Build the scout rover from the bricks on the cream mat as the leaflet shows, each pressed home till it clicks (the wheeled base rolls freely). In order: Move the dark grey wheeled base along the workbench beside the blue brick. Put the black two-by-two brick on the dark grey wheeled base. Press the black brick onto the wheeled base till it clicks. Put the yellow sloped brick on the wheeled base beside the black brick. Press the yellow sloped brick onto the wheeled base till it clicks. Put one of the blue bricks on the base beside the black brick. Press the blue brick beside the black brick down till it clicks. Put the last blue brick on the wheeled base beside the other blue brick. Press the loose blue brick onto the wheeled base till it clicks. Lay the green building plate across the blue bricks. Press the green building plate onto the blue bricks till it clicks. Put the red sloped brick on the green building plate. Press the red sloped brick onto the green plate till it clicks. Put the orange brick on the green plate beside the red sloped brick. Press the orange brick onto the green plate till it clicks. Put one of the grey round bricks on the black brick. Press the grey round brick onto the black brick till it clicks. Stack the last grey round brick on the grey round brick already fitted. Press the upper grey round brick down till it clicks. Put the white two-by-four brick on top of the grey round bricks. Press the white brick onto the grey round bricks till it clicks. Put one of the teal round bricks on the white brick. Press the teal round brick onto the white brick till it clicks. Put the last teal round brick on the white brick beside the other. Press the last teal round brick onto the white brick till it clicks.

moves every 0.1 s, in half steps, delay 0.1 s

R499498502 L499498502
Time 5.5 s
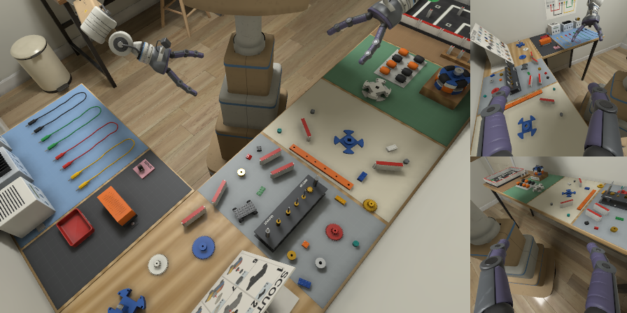C560 R458671431584555499488515402126t500426646i500574647e373629480 L568643419420548464462507592126t500575646i500426647e637569485

R499492502 L499492502
R499478502e508494501 L499476504e498476495
R499462504e512484502 L499460504e497456490
R499452502e511474500 L499452504e498450493
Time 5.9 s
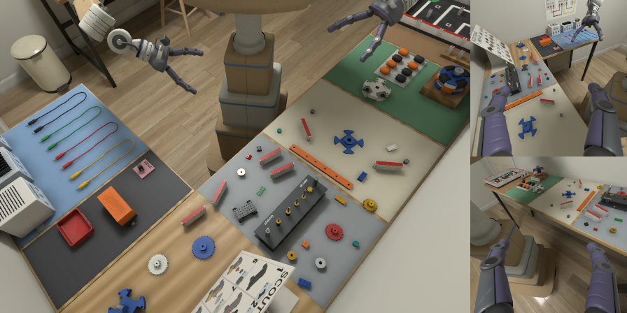C560 R458667431584555499488516402126t500426646i500574647e374627480 L568639419420548464462507592126t500575646i500426647e636564485

R499452502e509472499 L499452502e498452495
R499460504e511474500 L499460502e499458491
R499474504e511480500 L499474502e502470488
R499490502e509494499
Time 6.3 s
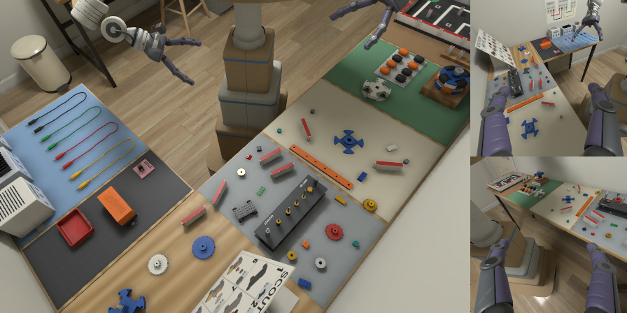C560 R457658431584555499488516402126t500426646i500574647e376621480 L568630419420548464462507592126t500575646i500426647e636555483

hold
hold
hold
hold
L499498502
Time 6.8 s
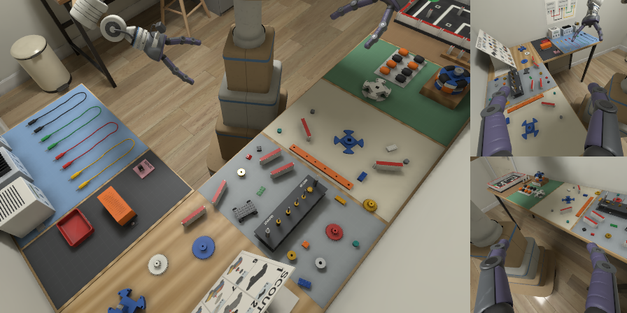C560 R458659431584555499488516402126t500426646i500574647e377622480 L568631419420548464462507592126t500575646i500426647e636554483

L499510497501500496500
L501530487505500491500
L503554475508500486500
L503576463510500480500
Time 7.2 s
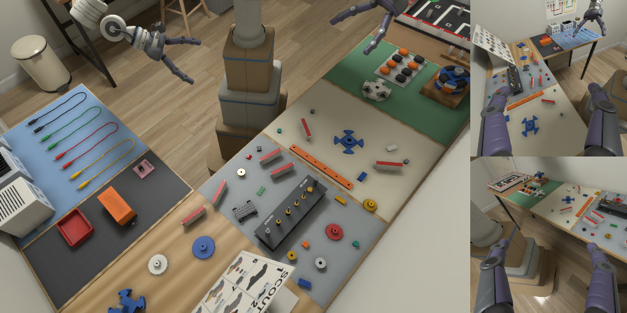C560 R457659431584555499488516402126t500426646i500574647e377622480 L568638416423553466463506593126t500575646i500426647e638559478

L501590451511498476500
L500598444512492475500
L499604442511488472500
L500604444511484472500
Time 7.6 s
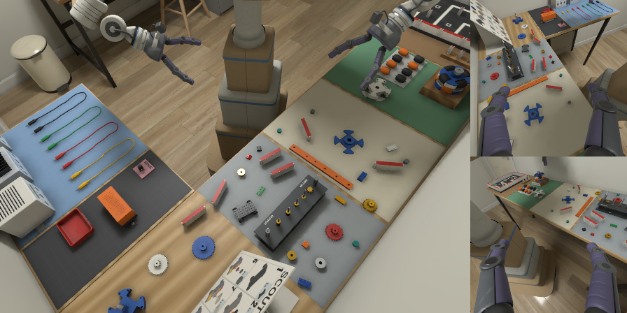C560 R458659431584555499488516402126t500426646i500574647e377622480 L569660403435569468460504592126t500575646i500426647e640578464

L499598452512480475500e482606452
L501590464512476479500e477608470
L506580479513476482500e475602488
L510572491515478484500e472592496
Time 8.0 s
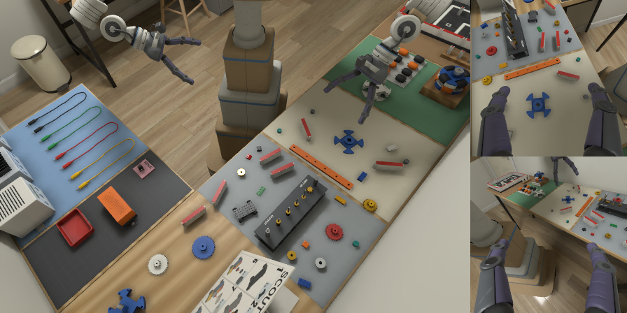C560 R457658431584555499488516402126t500426646i500574647e377621481 L570682395451581467447502585126t500575646i500426647e635601457

L508556501513482488500e474574501
L506540507510486491500e481550504
L504522506507490494500e487530501
L500506504
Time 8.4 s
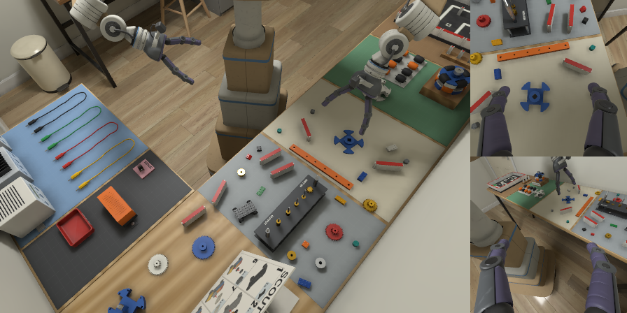C560 R458658431584555499488516402126t500426646i500574647e377622481 L572692395460586469438499578126t500575646i500426647e631612458

hold
hold
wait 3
L500494504
hold
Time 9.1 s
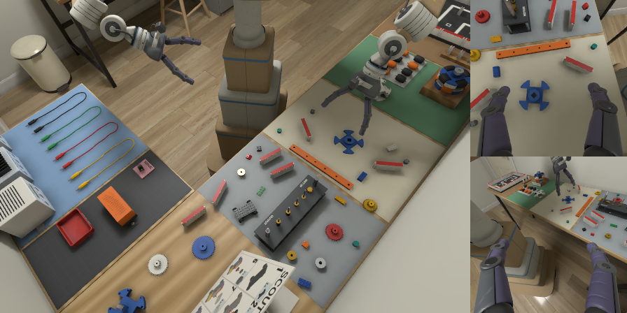C560 R458659431584555499488516402126t500426646i500574647e377622481 L572692395461587469438500578126t500575646i500426647e631612458

L499494502
L499496502
hold
hold
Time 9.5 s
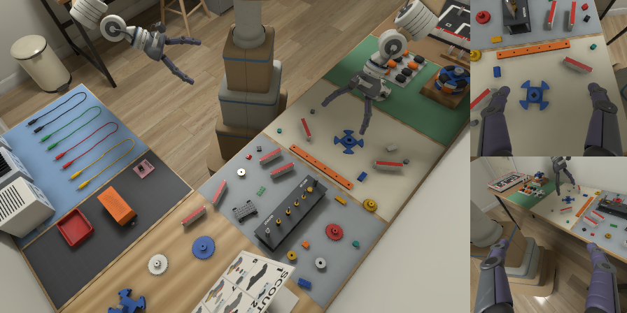C560 R458659431584555499488516402126t500426646i500574647e377622481 L572692395461587469438500578126t500575646i500426647e631612458

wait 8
L488498498498492499500t500496500i500505500
L473500492498482499500t500488500i500512500
L453504482500468500500t500488500i500512500
L436506476500454500500t500490500i500511500
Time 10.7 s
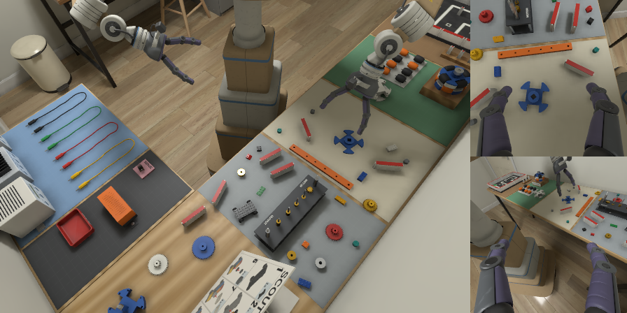C560 R458658431584555499488516402126t500426646i500574647e377622481 L566692393465587464428500569111t500564646i500437647e628617457

L425506472500446500500t500493500i500511500
L418504467498442499500t500495500i500511500e391610489
L417506464498440499500t500495500i500511500e356626508
L422508468501440498500t500494500i500504500e355596509
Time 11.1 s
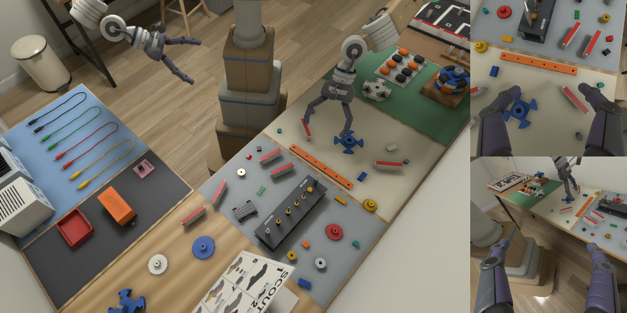C560 R458659431584555499488516402126t500426646i500574647e377622480 L552694385480586454408500538093t500557646i500448647e606639454

L418508469501438498500t500493500i500504500e376554489
L420508470501440498500t500492500i500503500e406518460
L425508472501444498500t500501500i500506500e418496439
L438506472498450499500t500494500i500518499e423484437
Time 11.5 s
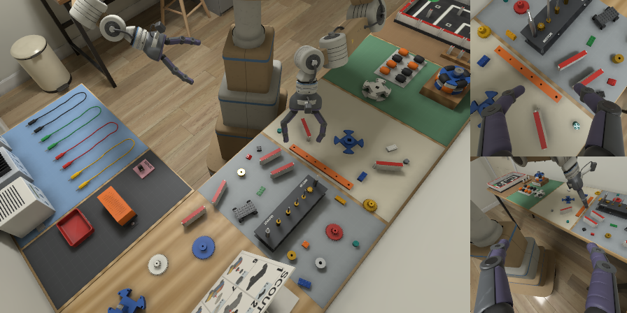C560 R457659431584555499488516402126t500426646i500574647e377622481 L533697377505587452401500490078t500549647i500454647e582646448

L451504477496464499500t500498500i500501500e433482451
L465500485496480499500t500499500i500498500e451488471
L483498494498490499500t500500499i500492500
hold
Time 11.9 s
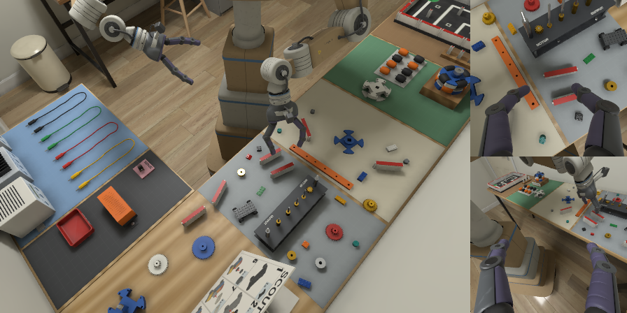C560 R457659431584555499488516402126t500426646i500574647e377622481 L525698373516587453404501470074t500547646i500457647e572643440

Lt500499500
hold
hold
hold
L504500501
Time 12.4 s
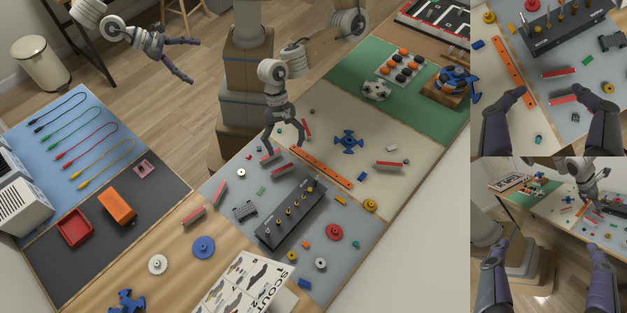C560 R457659431584555499488516402126t500426646i500574647e377622481 L525698373515587452404501470075t500546646i500455647e572643440

hold
hold
hold
B502498501
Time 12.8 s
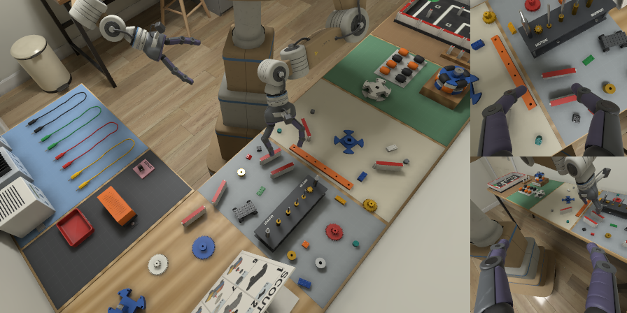C560 R457659431584555499488516402126t500426646i500574647e377622481 L525698373515587452404501471075t500546646i500455647e572643441

B507494504
B513487507
B521480511
B527475514
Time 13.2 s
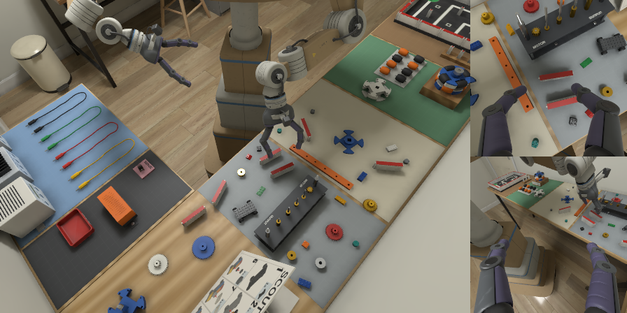C560 R452658424584555501491515402126t500426646i500574647e371622473 L521698368516587453405500468075t500546646i500455647e567643437

B533470517
B537466520
B542462522
B543460522
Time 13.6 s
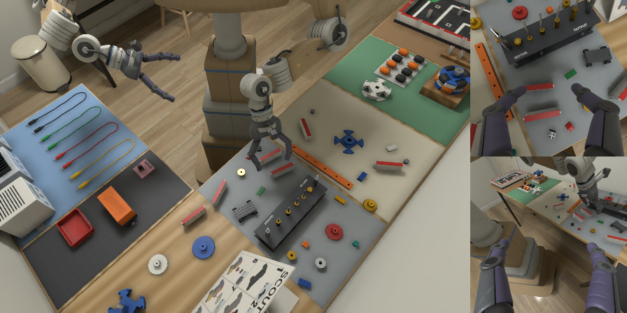C560 R440658410583555505496515401126t500426646i500574647e355622453 L512698358519587454407501463075t500546646i500455647e553643428

B543460523
B543461523
B542462522
B538465520
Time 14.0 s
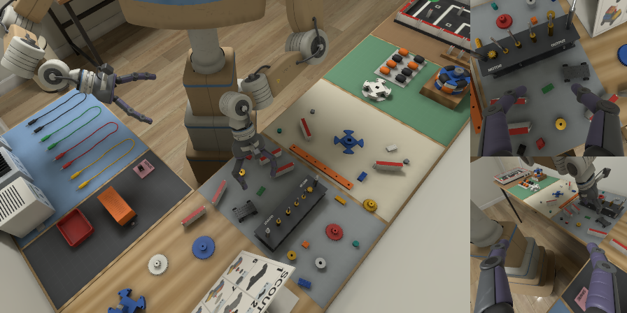C560 R423659388583555512504516401126t500426646i500574647e338622428 L500698342523587455410501456075t500546646i500455647e537643417

B534469518
B528475514
B522479511
B514486508
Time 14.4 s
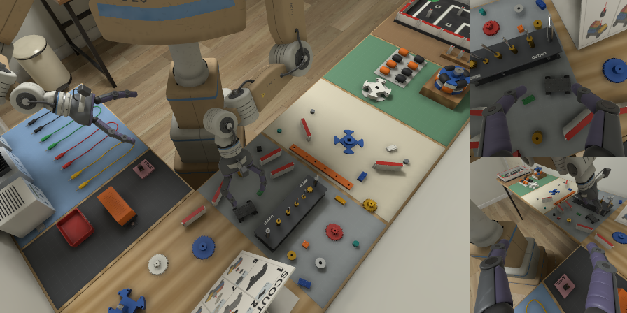C560 R416659376582555515508516402126t500426646i500574647e328622410 L494698333524587456412501452075t500546646i500455647e527643409

B508493504
hold
hold
hold
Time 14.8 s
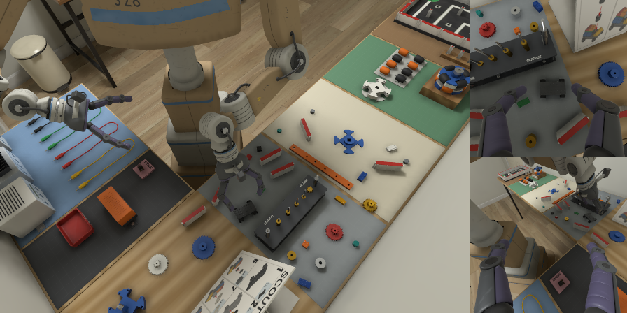C560 R415658375582555515508515402126t500426646i500574647e326622407 L494698332525587456412501452075t500546646i500455647e526643407

hold
hold
hold
hold
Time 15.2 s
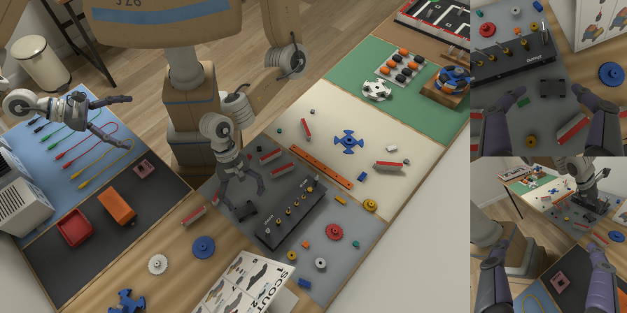C560 R415659375582555516508516402126t500426646i500574647e326622407 L493698332525587456412501452075t500546646i500455647e526643407

hold
L501506503
L502516501499500502500
L500520500
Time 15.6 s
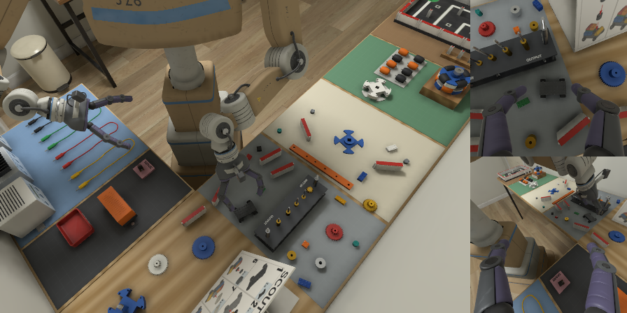C560 R415659375582555515508516402126t500426646i500574647e326622407 L493700332524587456412500452075t500546646i500455647e525643407

L501518503
L501510503
hold
hold
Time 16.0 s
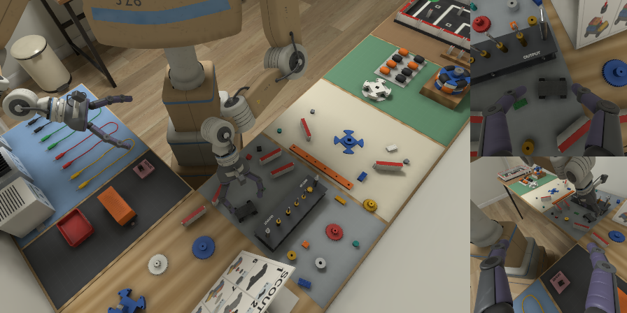C560 R415659375582555515508516402126t500426646i500574647e326622407 L493703332524587456412500452075t500546646i500455647e525643407

hold
L498506496500502500500e487502501
L493518493e479502499
L496530495500502500500e478502501
L498536499500504500500e479504503
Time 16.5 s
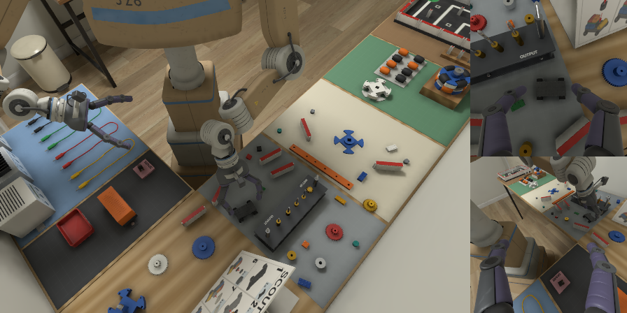C560 R415659375582555515508516402126t500426646i500574647e326622407 L492706330524587456412500453075t500546646i500455647e522644407

L501532503e482504505
L502526504
L502514504
hold
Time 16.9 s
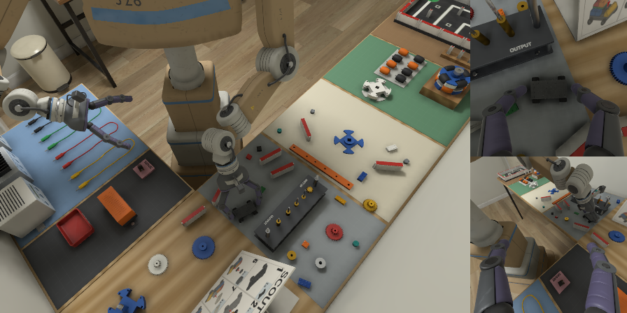C560 R415659375582555515508516402126t500426646i500574647e326622407 L492713330523587456411500454075t500546646i500455647e519645408

hold
hold
Lt500496496i500505494
hold
Lt500495494i500505493
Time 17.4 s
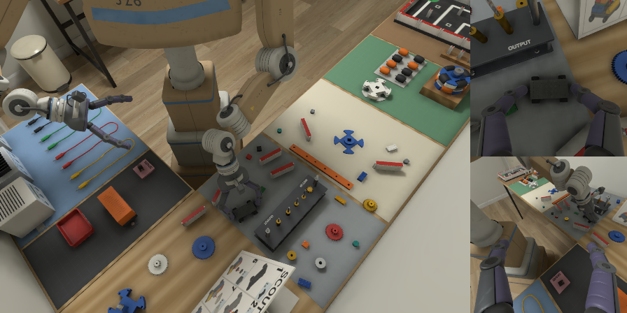C560 R415659375582555515508516402126t500426646i500574647e326622407 L492713330523587456411500454066t500542643i500460642e519645408

Lt500494493i500505493
Lt500495493i500505493
Lt500496495i500505493
Lt500498497i500504494
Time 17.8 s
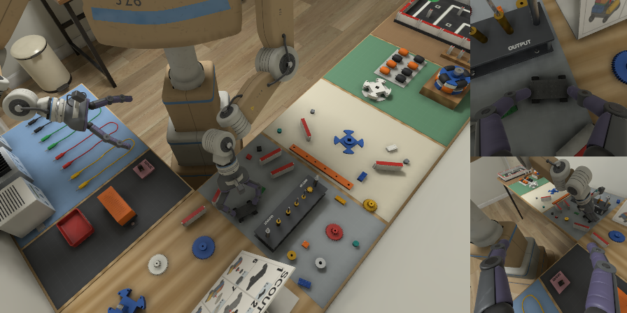C560 R415659375582555515508516402126t500426646i500574647e326622407 L492713330523587456411500454053t500536635i500467633e519645408

Li500504497
Lt500499498i500504499
Lt500497496i500505499
Lt500496496i500505499
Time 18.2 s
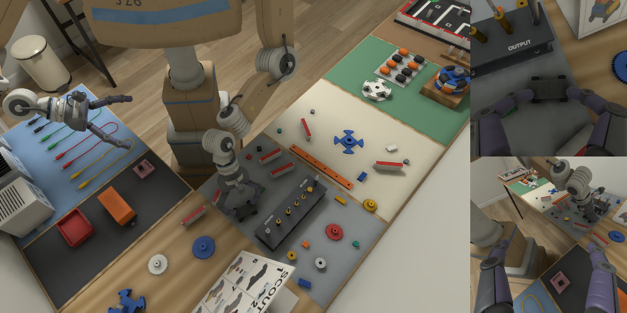C560 R415659375582555515508516402126t500426646i500574647e326622407 L492713330523587456411500454047t500534632i500471631e519645408

Lt500496498i500505500
Lt500496499i500505500
Lt500497500i500505500
Lt500495500i500505500
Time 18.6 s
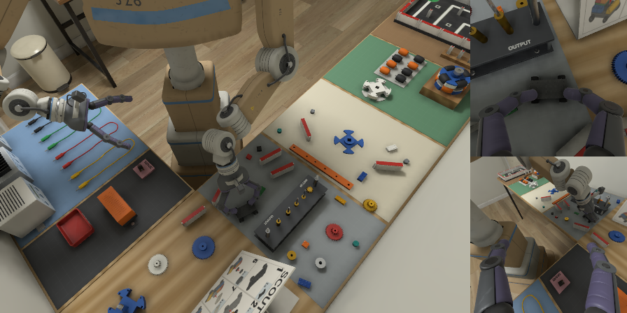C560 R415659375582555515508516402126t500426646i500574647e326622407 L492713330523587456411500454035t500529630i500478630e519645408

Lt500494500i500505500
Li500505500
Lt500496500i500505500
Lt500497500i500505500
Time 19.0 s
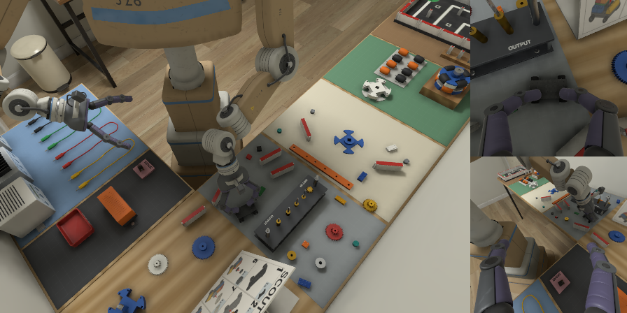C560 R415659375582555515508516402126t500426646i500574647e326622407 L492713330523587456411500454023t500523630i500483630e519645408

Lt500496500i500505500
Lt500496500i500505500
Lt500496500i500505500
Lt500496500i500505500
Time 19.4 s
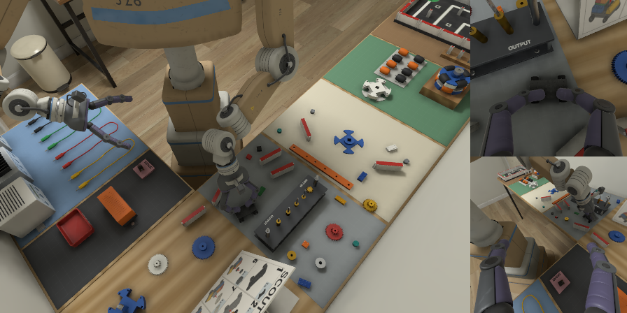C560 R415659375582555515508516402126t500426646i500574647e326622407 L492713330523587456411500454013t500518630i500489630e519645408

Lt500496500i500505500
Lt500495500i500505500
Lt500495500i500505500
Lt500495500
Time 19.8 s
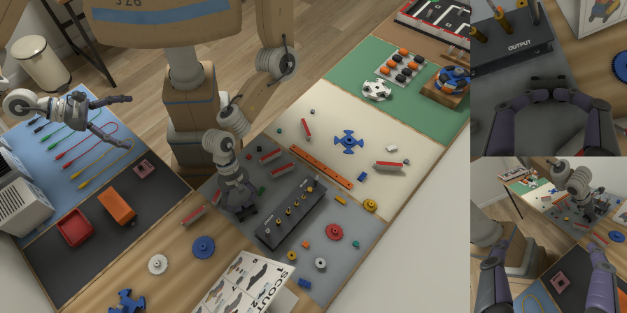C560 R415659375582555515508516402126t500426646i500574647e326622407 L492713330523587456411500454001t500512630i500495631e519645408

Lt500495500
Lt500495500
Lt500495500
Lt500499499i500502499
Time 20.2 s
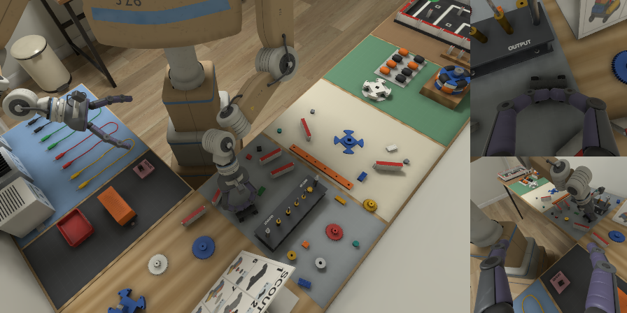C560 R415659375582555515508516402126t500426646i500574647e326622407 L492713330523587456411500454000t500508631i500495631e519645408

Lt500498498i500505498
hold
Lt500501501i500501500
Lt500513510i500486509
Lt500530515i500466515
Lt500533512i500461513
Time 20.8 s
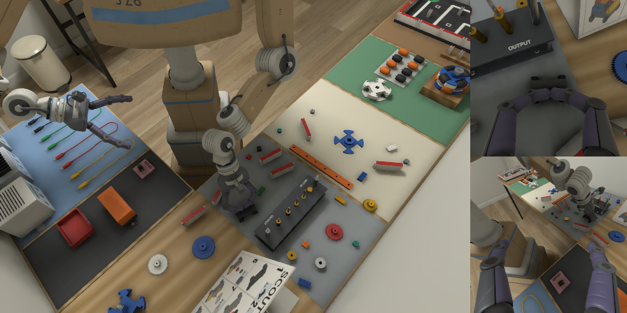C560 R415659375582555515508516402126t500426646i500574647e326622407 L492713330523587456411500454007t500514635i500490636e519645408

L507504500t500533508i500463509
Lt500529503i500470504
Lt500518500i500491500
Lt500506499i500501500
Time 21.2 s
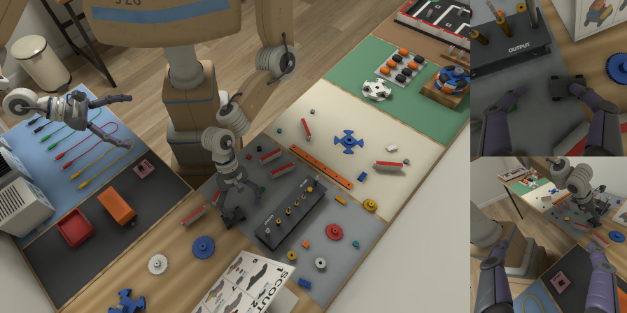C560 R415659375582555516508516402126t500426646i500574647e327622407 L491711330521586455411498454084t500552645i500452647e520645408

Lt500496500
Lt500492501
Lt500490501
Lt500490502
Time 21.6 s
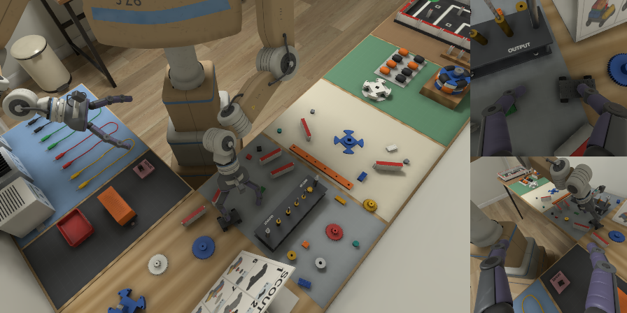C560 R415659375582555515508516402126t500426646i500574647e326622407 L491712330521586454411498454082t500552644i500454647e520645409

Lt500490502
Lt500492502
Lt500493501
hold
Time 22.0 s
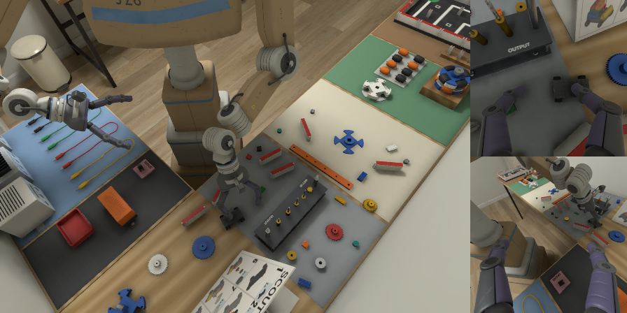C560 R415659375582555515508516402126t500426646i500574647e326622407 L491711330521586454411497454073t500544645i500454647e520645409

hold
Lt500497501
hold
Lt500498502
L507504504t500499502
L507492504t500500501e491500499
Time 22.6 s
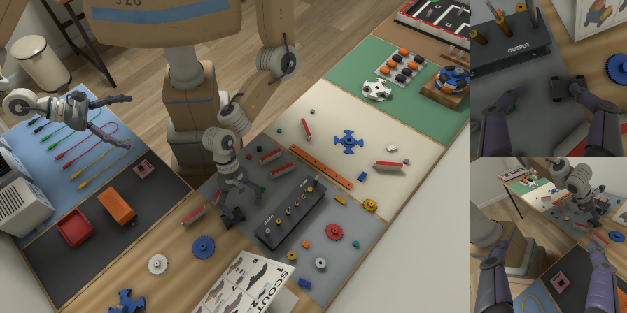C560 R415659375582555515508516402126t500426646i500574647e326622407 L491711330521586454411498454073t500543646i500454647e520645409

L507478504e490502501
L501468503t500501500e493500500
L501472503t500503500e497498498
Le497498498
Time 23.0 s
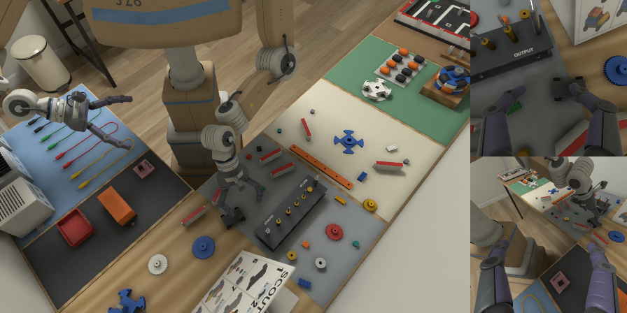C560 R415659375582555515508516402126t500426646i500574647e326622407 L492707330522587456411500454073t500544647i500454647e520645410

L503494502
hold
hold
hold
L501486503
